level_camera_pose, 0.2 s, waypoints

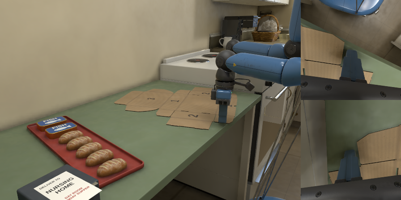R 427 368 1364, 0 100 0, -34 0 -94, 0. L 267 369 923, 0 100 0, -34 0 -94, 0. Base. Camera 1172, -1 30 95, 100 2 0
R607592591500600500466500406000 L567592481500600500466500406000 B500500500

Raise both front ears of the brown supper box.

R607595591500600500466500406000 L567596481500600500466500406000
